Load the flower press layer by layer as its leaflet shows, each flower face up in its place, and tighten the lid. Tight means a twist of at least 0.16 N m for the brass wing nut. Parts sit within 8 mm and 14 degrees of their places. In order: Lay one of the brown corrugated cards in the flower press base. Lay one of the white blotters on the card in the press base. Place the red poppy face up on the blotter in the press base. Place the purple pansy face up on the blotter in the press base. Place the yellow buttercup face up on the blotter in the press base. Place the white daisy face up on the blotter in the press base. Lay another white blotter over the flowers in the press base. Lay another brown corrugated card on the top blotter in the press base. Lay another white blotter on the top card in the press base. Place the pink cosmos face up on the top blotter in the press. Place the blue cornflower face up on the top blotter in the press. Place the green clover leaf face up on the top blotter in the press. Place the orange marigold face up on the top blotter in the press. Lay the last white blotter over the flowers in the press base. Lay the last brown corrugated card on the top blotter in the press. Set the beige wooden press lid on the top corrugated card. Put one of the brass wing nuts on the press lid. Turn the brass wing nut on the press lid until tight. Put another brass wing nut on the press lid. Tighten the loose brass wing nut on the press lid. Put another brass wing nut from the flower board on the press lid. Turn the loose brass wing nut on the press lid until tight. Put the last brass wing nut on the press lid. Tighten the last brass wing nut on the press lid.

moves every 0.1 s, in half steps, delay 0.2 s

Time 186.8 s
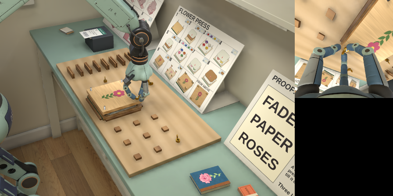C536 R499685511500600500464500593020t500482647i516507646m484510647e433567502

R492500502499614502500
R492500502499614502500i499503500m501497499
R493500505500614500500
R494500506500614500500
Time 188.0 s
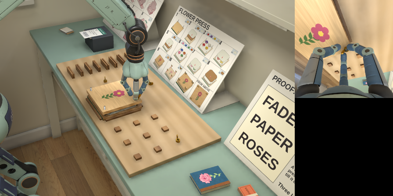C536 R496685514500600500580499440019t500482647i515509647m484508647e432566505

R508502502499616502500
R509502500499614502500i500503500
R509500500500614500500
R508500498500616500500
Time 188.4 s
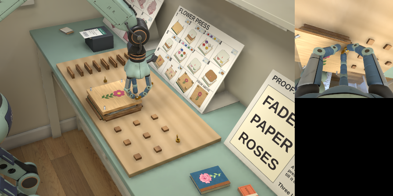C536 R498686515500600500506500400019t500482647i515509647m484508647e433567505

R507500495500614500500
R507500495499612502500
R506500494499596502500m502499499
R503500495498566499500i500502500
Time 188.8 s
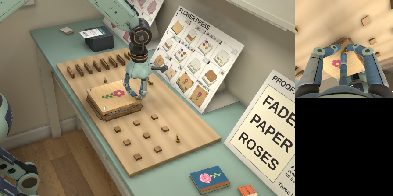C536 R499686514500600500428500430020t500482647i515509647m484509647e434568504

R500496500498512499500
R498492504500458500500
R495488504500418500500i500501500m502499500
R493486505500396500500i500499500
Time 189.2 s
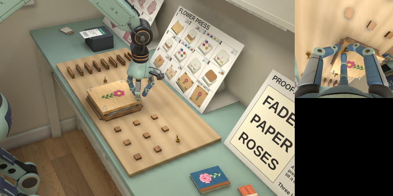C536 R500685514500600500411500455020t500482647i516511647m484509646e433568504

R494484503500388500500i500498500m499501501
R495486502500384500500
R494492499502384501500
R494498499502386501500
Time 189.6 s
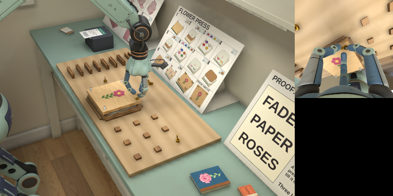C536 R499682514500600499468499405019t500482647i516510647m485508647e431565504

R496500498501384498500
R497500496501386498500
R497500496500386500500
R499500497500388500500
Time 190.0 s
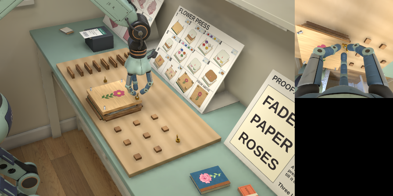C536 R498681514500600500552500415019t500482647i515509647m485509647e431564504

R500500500500386500500
R500500500500386500500
R498500499500384500500
R498500499500384500500
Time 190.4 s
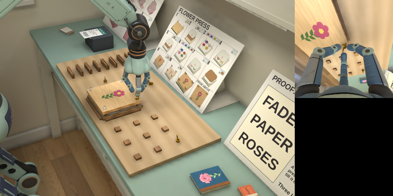C536 R497681514500600500599500483019t500482647i515509647m485509647e431564504

R498500499500386500500
R498500499500386500500
R497500501500386500500
R496500500500386500500
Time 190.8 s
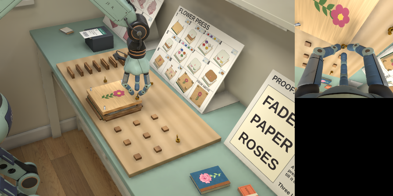C536 R497681513500600500577500564019t500482647i515509647m485509647e430564504

R496500498500386500500
R496500495500386500500
R496500495502386501500
R497502494503386499500
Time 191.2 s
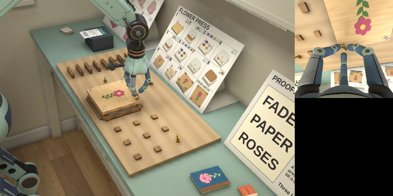C536 R496681513500600500502500600019t500482647i515509647m485509647e430563504

R499506493501386498500
R502510492499388497500
R504514493500404500500
R503516495500428500500
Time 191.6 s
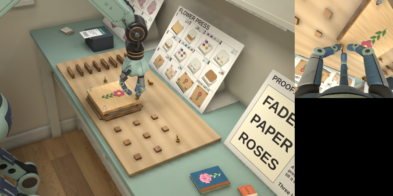C536 R496682512500600500425500566019t500482647i515509647m485509647e430564503

R501512498500460500500
R500504500
R500500500500498500500
hold
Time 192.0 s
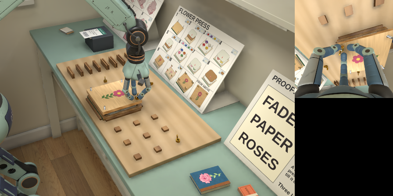C536 R496685511500600500404500528019t500482647i515509647m485509647e432565503

hold
R499502502500528500500
R498506504500560500500
R496504507500586500500
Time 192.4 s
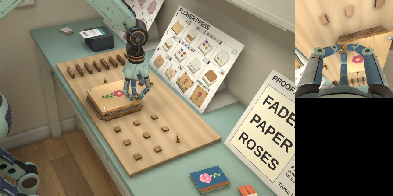C536 R496685511500600500407500536019t500482647i515509647m485509647e432565503

R498502508500604500500
R500500509499612502500t500500499
R500500509499614502500m499499500
R502500508500616500500
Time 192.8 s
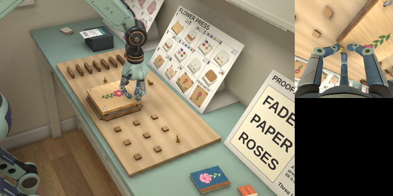C536 R496686513500600500455500589020t500481647i515509647m485510647e432565504

R505500507500616500500
R506500506499614502500m498498500
R506500506499614502500
R509500505500616500500t500502499m497498500
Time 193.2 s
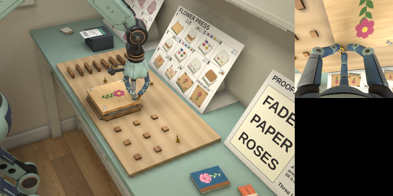C536 R496686514500600500538500593020t500481647i515509647m486510647e432566504

R508500502500616500500
R509500500500616500500
R508500498500614500500m498498500
R507500495500616500500
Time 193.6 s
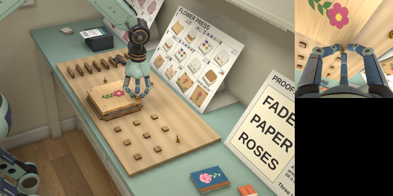C536 R498686515500600500595500531020t500481646i515509647m484509646e433567505

R508500493500616500500t500502500
R506500492500616500500
R504500493500614500500
R502500492499614502500
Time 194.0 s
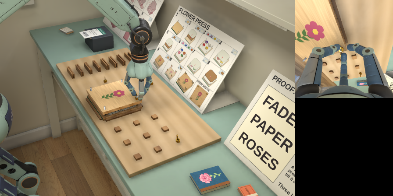C536 R500686514500600500585500447020t500481647i515509647m484509646e434568504

R500500491499614502500t500502499
R498500490500616500500t500502499
R496500491500614500500
R495500493500616500500
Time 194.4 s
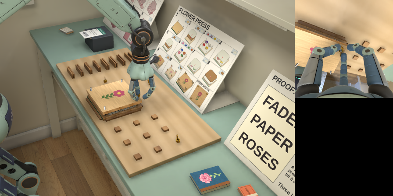C536 R500686512500600500516500401020t500482647i515509647m484509646e434568503

R494500494500616500500
R493500496500616500500m499499501
R492500498499612502500
R491500500499596502500
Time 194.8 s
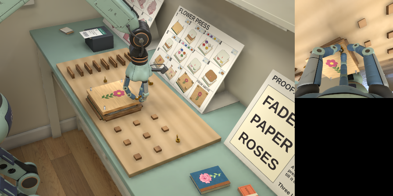C536 R499686511500600500435500424020t500482646i515509647m484509647e433567503

R496500500500568500500m500499500
R500496500500512500500
R503492499500456500500
R506488501500418500500
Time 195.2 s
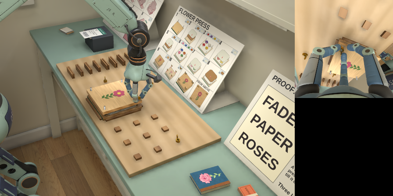C536 R498686510500600500408500461020t500483646i515509647m484509647e433566502

R508486502500396500500t500499500
R506486506501386498500m501500500
R503488506501386498500
R502492505500386500500
